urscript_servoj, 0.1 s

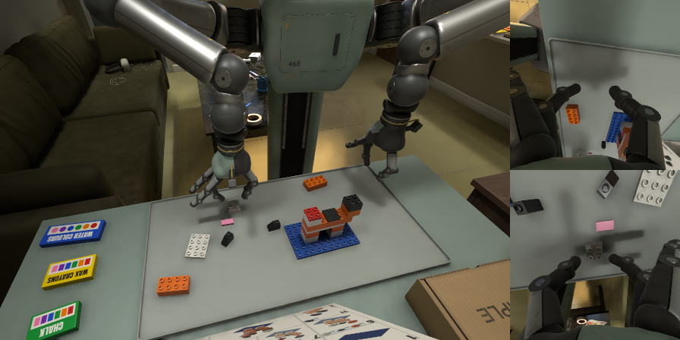R joints 121 43 -129 122 -67 9 -115, 453 -249 62, 2 -5 -100, 13 -99 5, 43, tips 0 -31 145, 23 100 132, 0 29 146, -23 103 129. L joints 118 34 -116 128 -67 15 15, 397 137 87, -5 -2 -100, 97 23 -5, 43, tips 0 31 145, 23 -103 129, 0 -30 147, -23 -100 131. Torso joints 628. Base. Camera 936 -195 560, -76 1 -65, 4 100 -3
servoj([2.1170, 0.7590, -2.2538, 2.1301, -1.1688, 0.1493, -2.0041]) # right
rq_move(169) # right
set_thumb([0.000, -0.031, 0.145]) # right
set_index([0.023, 0.100, 0.132]) # right
set_middle([0.000, 0.029, 0.146]) # right
set_ring([-0.023, 0.103, 0.129]) # right
servoj([2.0557, 0.5873, -2.0276, 2.2425, -1.1699, 0.2538, 0.2679]) # left
rq_move(167) # left
set_thumb([0.000, 0.031, 0.145]) # left
set_index([0.023, -0.103, 0.129]) # left
set_middle([0.000, -0.030, 0.147]) # left
set_ring([-0.023, -0.100, 0.131]) # left
set_torso([0.628])
set_base([0.000, 0.000, 0.0000])

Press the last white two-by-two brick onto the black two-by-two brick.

servoj([2.1125, 0.7670, -2.2530, 2.1290, -1.1745, 0.1430, -2.0319]) # right
rq_move(168) # right
set_thumb([0.000, -0.032, 0.145]) # right
set_index([0.023, 0.103, 0.128]) # right
servoj([2.0543, 0.5871, -2.0289, 2.2411, -1.1695, 0.2524, 0.2665]) # left
set_ring([-0.023, -0.104, 0.128]) # left
set_base([0.000, 0.000, 0.0001])
